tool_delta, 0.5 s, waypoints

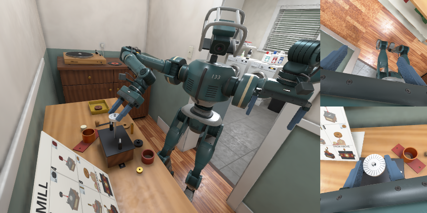R -140 330 499, -52 67 -53, -71 0 70, 47. L 392 213 405, 0 100 0, -82 0 57, 110. Base. Camera 529, 6 47 88, 99 -13 0

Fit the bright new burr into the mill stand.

R450500544500500500490 L500500500 B500500500
